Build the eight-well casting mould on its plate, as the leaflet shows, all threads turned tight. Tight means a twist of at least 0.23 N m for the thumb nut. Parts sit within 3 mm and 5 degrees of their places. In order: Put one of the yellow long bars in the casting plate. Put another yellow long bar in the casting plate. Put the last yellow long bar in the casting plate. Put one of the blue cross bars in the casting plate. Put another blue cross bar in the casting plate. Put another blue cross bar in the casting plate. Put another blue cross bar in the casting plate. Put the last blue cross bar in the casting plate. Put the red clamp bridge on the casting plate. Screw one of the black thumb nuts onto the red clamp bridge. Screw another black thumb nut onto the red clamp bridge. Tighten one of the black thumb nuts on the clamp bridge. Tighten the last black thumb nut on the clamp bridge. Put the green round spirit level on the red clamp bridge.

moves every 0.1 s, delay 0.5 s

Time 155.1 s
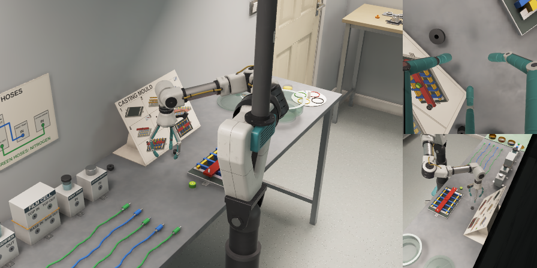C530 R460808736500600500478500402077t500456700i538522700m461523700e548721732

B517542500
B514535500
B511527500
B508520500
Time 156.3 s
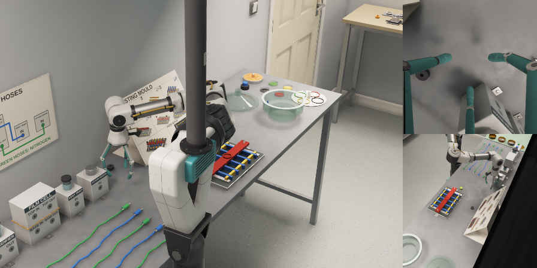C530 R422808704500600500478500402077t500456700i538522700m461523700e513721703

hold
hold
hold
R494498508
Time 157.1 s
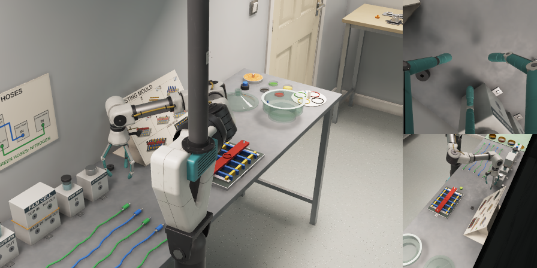C530 R422808704500600500478500402077t500456700i538522700m461523700e513721703

R469503547
R476506537
R484507525
R492506513
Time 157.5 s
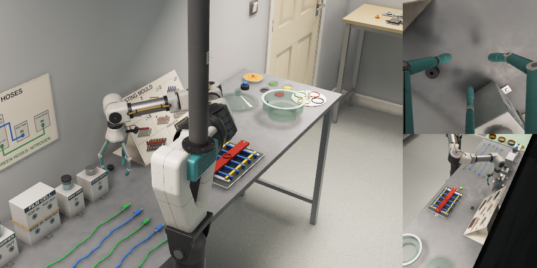C530 R416808714500600500478500402077t500456700i538522700m461523700e506722703

hold
hold
hold
hold
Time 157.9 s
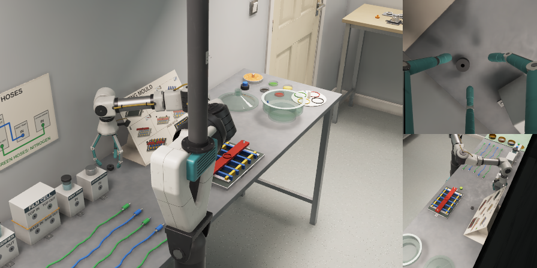C530 R406810727501600499478499402077t500456700i538522700m461523700e494724700

hold
hold
R500498497
hold
hold
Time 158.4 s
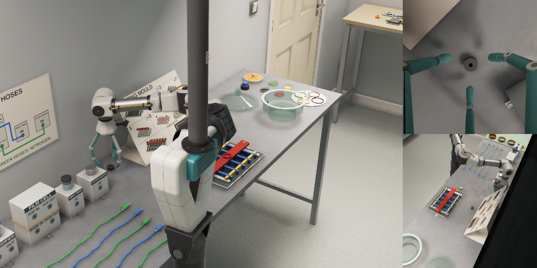C530 R405811729500600500478500402077t500456700i538522700m461523700e492725700

R500498498
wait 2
R501502499t500506500i495497500m505497500
R501505499t500512500i490494500m510494500
R501509498500501500500t500513500i490494500m511494500
R501510498t500506499i495497499m505497499
R501512498t500502499m502499499
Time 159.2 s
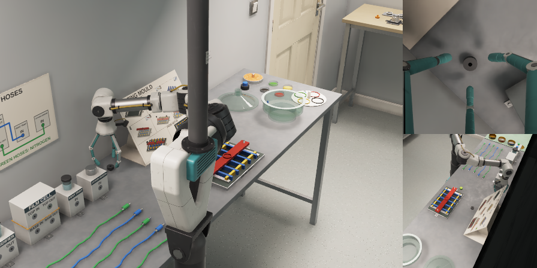C530 R405811729500600500478500402077t500456700i538522700m461523700e492725700

R501512498t500506499i494496499m507496499
R501509498t500501500i499499500m502499500
Rt500503499i496497499m504497499
Rt500498501i501500501m499500501
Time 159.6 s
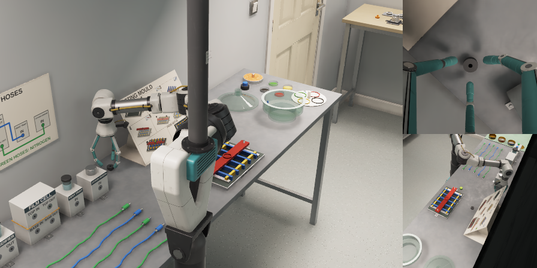C530 R405814729500600500477500403051t500469700i528516700m471517700e492726700

Rm499500501
Ri501501501
hold
Rt500513500i488493500m512493500
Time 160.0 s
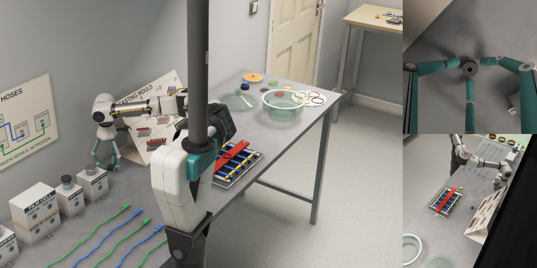C530 R405817729500600500477500403044t500472699i525514699m475514699e492727699

hold
Rt500510500
Rt500505499i494497499m506497499
Rt500508498i490495498m509495497
Rt500511497i487493497m512493496
Rt500513496i484492495m515491494
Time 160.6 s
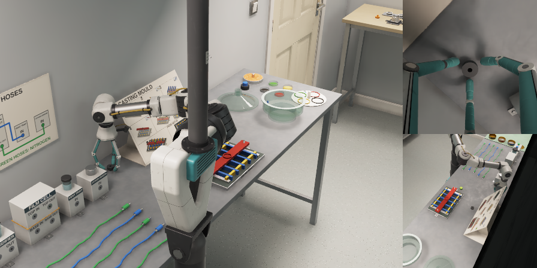C530 R406818729500600500477500403030t500479700i519511700m481511700e492727699

Rt500515495i481490493m517489493
Rt500516494i481489493m518488493
hold
hold
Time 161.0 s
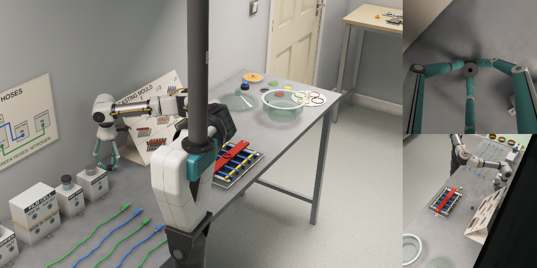C530 R406817729500600500477500403025t500482700i517510701m483510701e492727699

R501487498
R502473497e505489504
R506455492e513480508
R512445484
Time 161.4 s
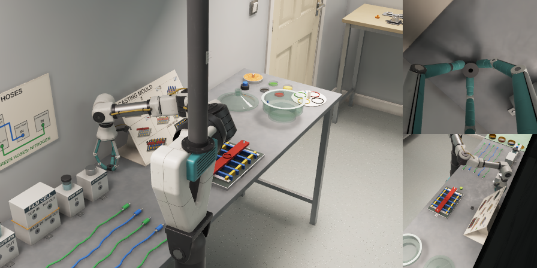C530 R406818729500600500477500403024t500484699i516510701m484510700e492727699

R522447471
R531455460500500500500
R538469451
R543481446
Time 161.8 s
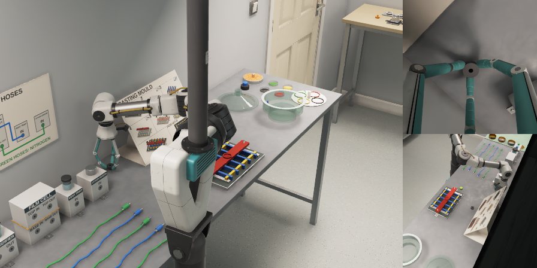C530 R406813729500600500477500403024t500484699i516510701m484510700e493724700

R545490443
R545496442
R543498443
R542499445
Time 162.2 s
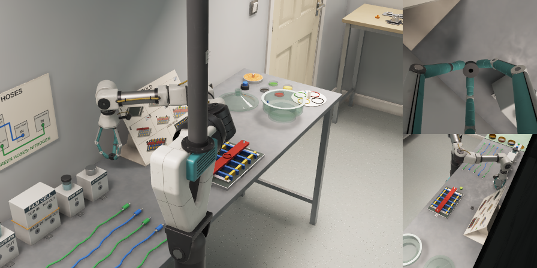C530 R413797720500600501477501403024t500484699i516510701m484510700e506718704

R535499454
R527499464
R516499478
hold
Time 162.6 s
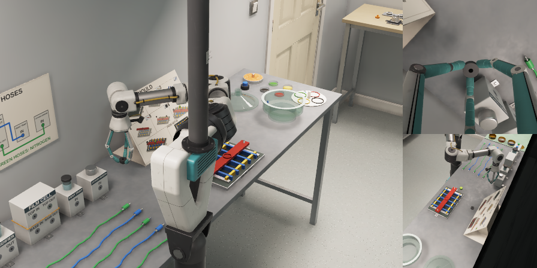C530 R427794702499600501477501403024t500484699i516510701m484510700e521715704

hold
hold
hold
hold
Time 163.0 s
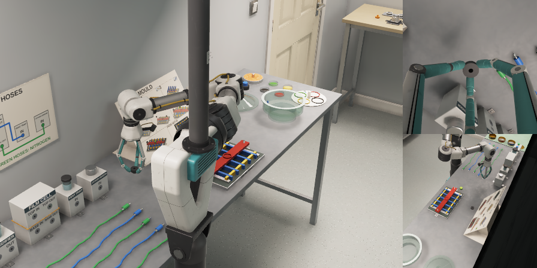C530 R439794688500600501477501403024t500484699i516510701m484510700e529713703

hold
B498497500
B495491500
B492482500
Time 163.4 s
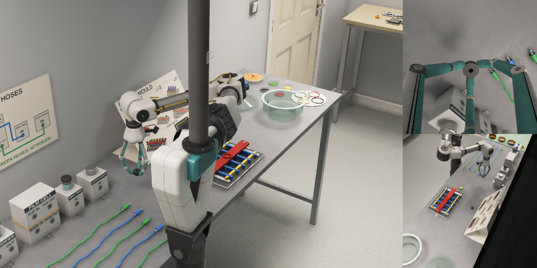C530 R440794686500600500477500403024t500484699i516510701m484510700e530713703

B489474500
B485467500
B482461500
B479455500
B477451500
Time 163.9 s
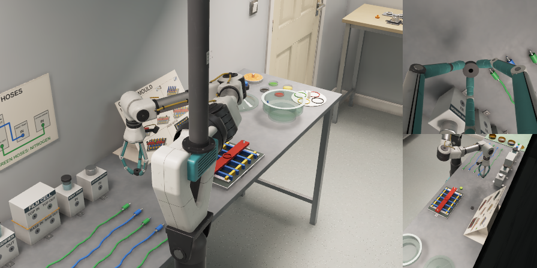C530 R441793687500600500477500403024t500484699i516510701m484510700e533713705

R501499499 B474446500
B472442499
B470438499
B470436500
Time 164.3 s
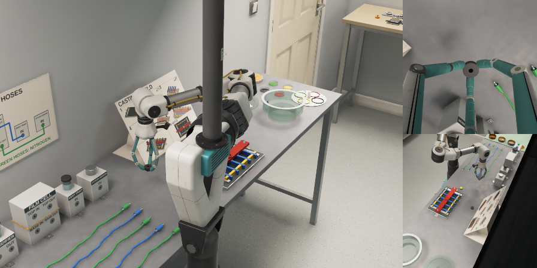C530 R454794697500600500477500403024t500484699i516510701m484510700e547713716

B469433500
B468432500
B468432500
B469434500
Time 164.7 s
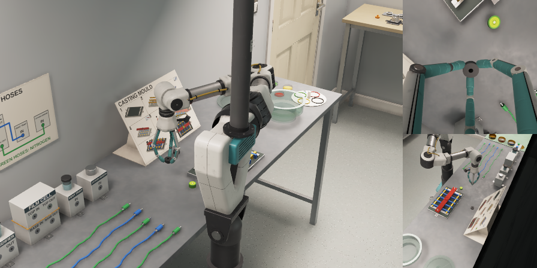C530 R475794712500600500477500403024t500484699i516510701m484510700e568713731

B470435499
B470437499
B472440500
B474445500
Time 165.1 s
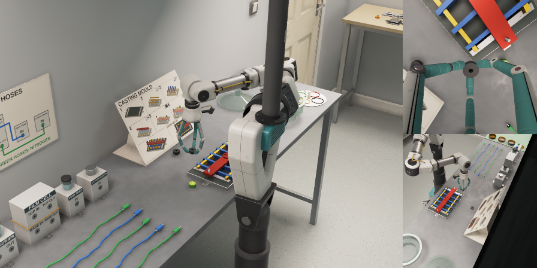C530 R499794730500600500477500403024t500484699i516510701m484510700e592713749

B476449500
B478455499
B481460500
B485467500
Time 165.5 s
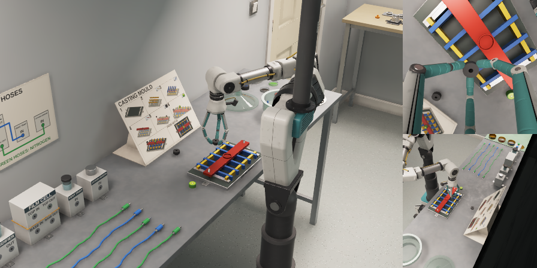C530 R523794748500600500477500403024t500484699i516510701m484510700e615713766

B488473500
B491481499
B494488500
hold
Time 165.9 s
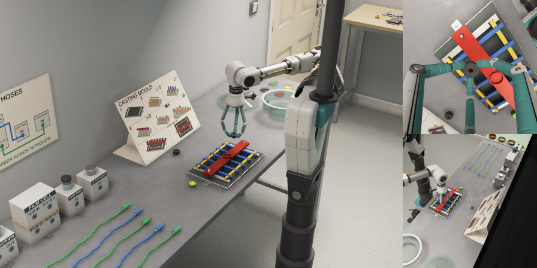C530 R541794761500600500477500403024t500484699i516510701m484510700e632713779

hold
hold
hold
hold
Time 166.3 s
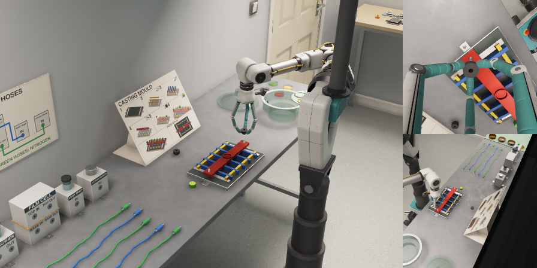C530 R550794768500600500477500403024t500484699i516510701m484510700e639714785

hold
hold
hold
hold
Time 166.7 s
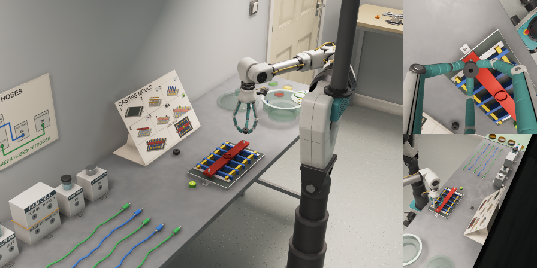C530 R550794768500600500477500403024t500484699i516510701m484510700e639714785

hold
R500500498
R498506497
R497514495
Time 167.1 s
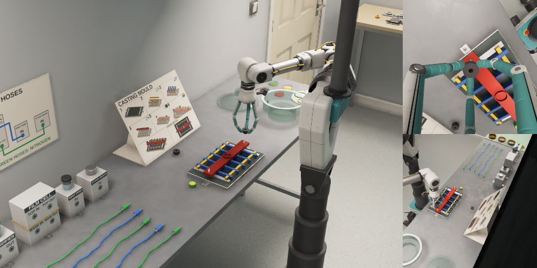C530 R550794768500600500477500403024t500484699i516510701m484510700e640713785

R496519495500499500500
R498519495
R499512497
hold
hold
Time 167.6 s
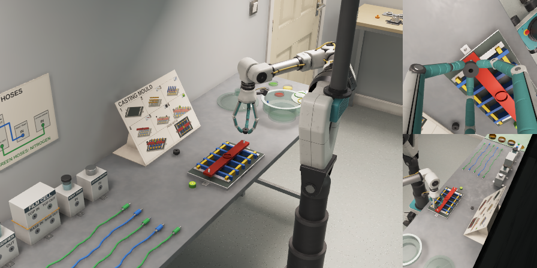C530 R550795768500600500477500403024t500484699i516510701m484510700e639714785

hold
hold
hold
hold
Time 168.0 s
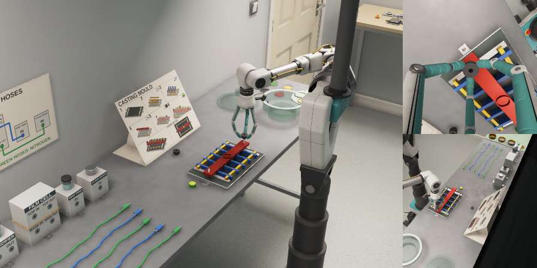C530 R549801767500600500478500403024t500484699i516510701m484510700e638716785

R500499499
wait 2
R501501499
R501504499
R501506499
R501506499
R500506499
R500505499500504500500
R500503499500522500500
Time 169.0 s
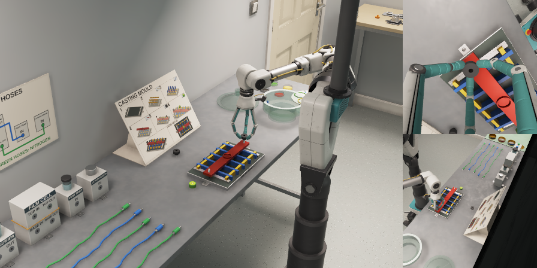C530 R549801767500600500478500403024t500484699i516510701m484510700e638716784

R500501499501544500500
R501499499501561500500
R501499499501568500500
R500499499500570500500
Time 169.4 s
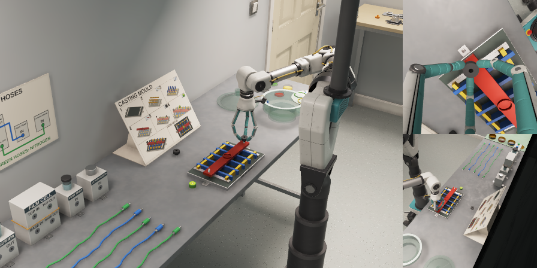C530 R549804767500600500478500403024t500484699i516511701m484510700e638717784

R500499499500567500500e502499500
R500499499500548500500
R500499500501527500500
hold
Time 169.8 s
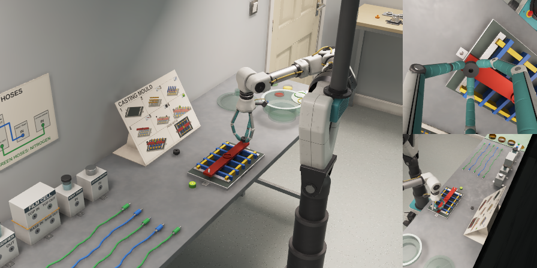C530 R549804767500600500435500424024t500484699i517510701m484511700e638718784

hold
hold
Rt500502501i492498497m502494499
R495499496500499500500t500501501i496499499m501497500
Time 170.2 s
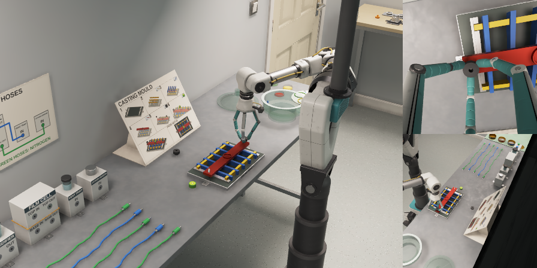C530 R549804767500600500402500481024t500483699i518509701m485511700e638718784

R486499491500497500500t500501499i499500500m501500500
R481499486500496500500t500501498i500500501m500501499
R481498483500495500500t500502498i502501500m499502499
R483498484500495501500t500506498i503502500m497502500
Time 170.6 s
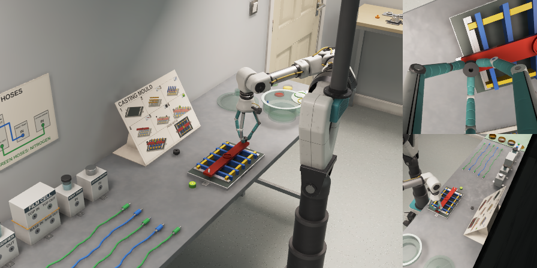C530 R549804767500600500401500486024t500483699i518509701m485511700e638718784

R484498487500495501500t500509498i503502500
R482498491500495501500t500506497i506504499m493503500
R481498497500495501500t500503497i507505499m491504500
R481498503501494501500
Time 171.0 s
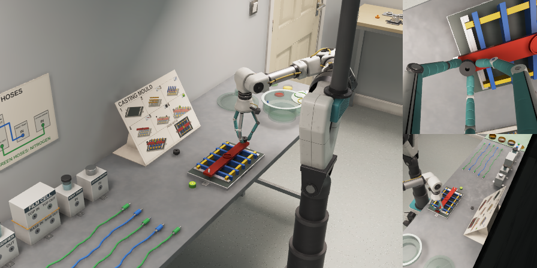C530 R547804766501600500401501484032t500472701i518509701m485511700e634721784

R485498509501494501500t500502499m496501500
R490498516501494501500i500500499
R496498521501494501500
R505498517500494500500
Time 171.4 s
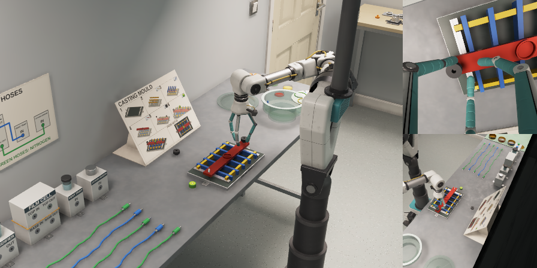C530 R542804761501600499402501480042t500469700i523513700m479514700e628723784

R511498512501494500500t500495501
R515499507501495500500t500492502
R517499503500495500500t500489502
R518499497500495499500t500488502
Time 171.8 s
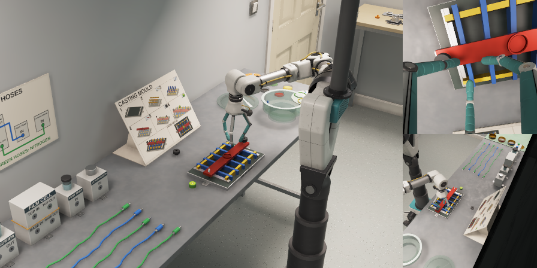C530 R537805763500600500403500475046t500474698i527515699m473516700e626724784

R516499491500495499500t500490502
R513500487500495499500t500491502
R509499485500495500500t500496501
R506499485500495500500
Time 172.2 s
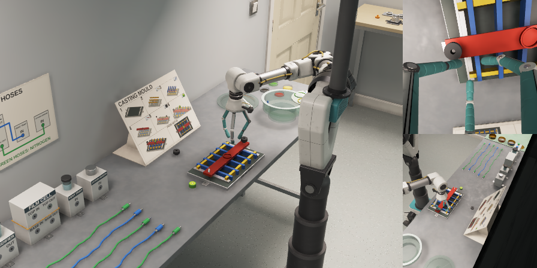C530 R539804768500600501405500470044t500476698i527515699m473516700e630722784

R503499486500495500500t500502499
R501499486500495500500t500504499
R498499486500496500500t500506499
R494499487500496500500t500507499
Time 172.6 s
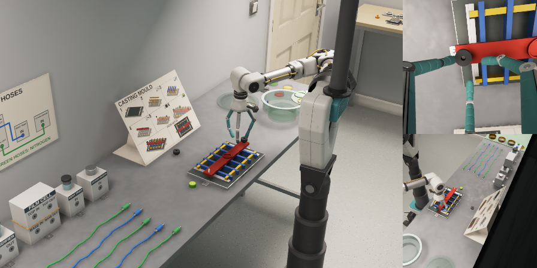C530 R544804767500600500406500465053t500463701i527515699m473516700e633721784

R490499488500496500500t500509499
R486499491500495500500t500510499
R482498496500495500500t500511499
R481498503500495501500t500512498
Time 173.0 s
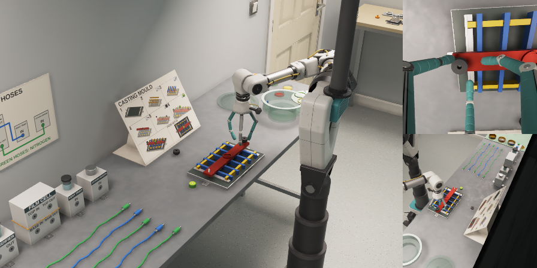C530 R545805763500600501409500459054t500462700i527515699m473516700e633721784

R482498511500495501500t500511498
R489498518501495501500
R499499516500494500500t500499501
R506498513500495500500t500495501
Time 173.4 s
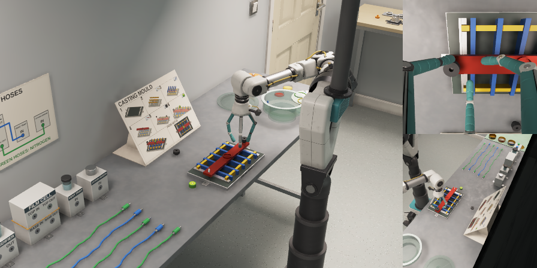C530 R543805759501600500410501456052t500464700i527515699m473516700e629724784

R511498510500495500500t500493501
R514499507501496500500t500489502
R517499503501496500500t500487502
R518499498500496499500t500487502
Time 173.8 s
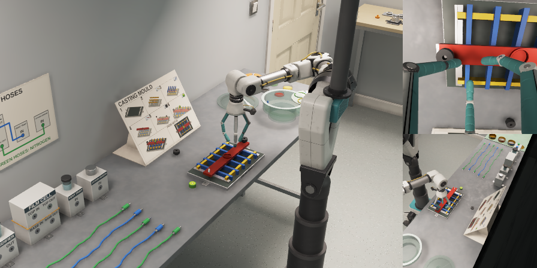C530 R538805762500600500413500451044t500476698i527515699m473516700e627724784

R517500492500496499500t500487502
R514500488500496499500
R510500487500496500500
R506499488500496500500t500502500
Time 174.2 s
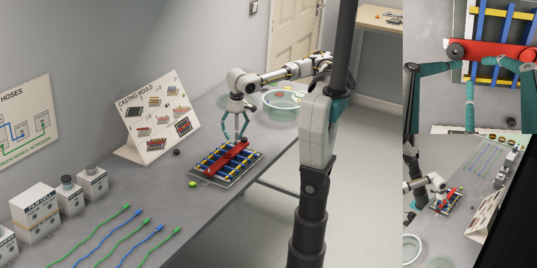C530 R540805766500600500416500446044t500476698i527515699m473516700e630722784

R505499487500496500500t500504499
R502499486500496500500t500506499
R498499486500495500500t500507499
R493499486500495500500t500508499
